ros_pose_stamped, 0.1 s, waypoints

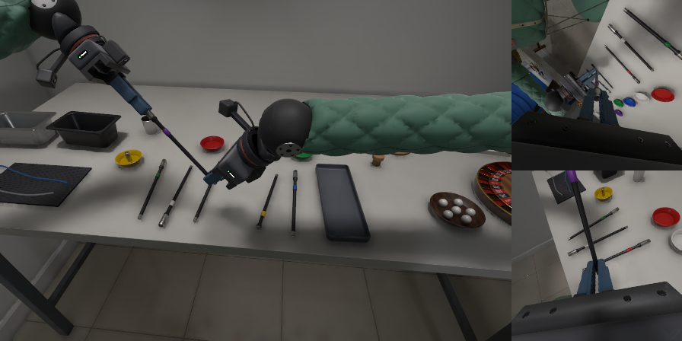R 534 210 97, 11 70 -71, 99 -16 0, 7. L 554 344 225, -11 -69 -71, 83 34 -45, 11. Camera 143 25 461, 75 18 -63, 24 -97 0
right_pose: {position: {x: 0.5337, y: 0.2100, z: 0.0969}, orientation: {x: -0.702, y: -0.600, z: -0.292, w: 0.249}}
right_gripper: {position: 0.0070}
left_pose: {position: {x: 0.5541, y: 0.3440, z: 0.2247}, orientation: {x: 0.455, y: 0.807, z: -0.354, w: 0.133}}
left_gripper: {position: 0.0107}

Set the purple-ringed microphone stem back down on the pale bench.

right_pose: {position: {x: 0.5334, y: 0.2103, z: 0.0962}, orientation: {x: -0.702, y: -0.601, z: -0.291, w: 0.248}}
right_gripper: {position: 0.0001}
left_pose: {position: {x: 0.5540, y: 0.3444, z: 0.2247}, orientation: {x: 0.451, y: 0.809, z: -0.354, w: 0.131}}
left_gripper: {position: 0.0000}
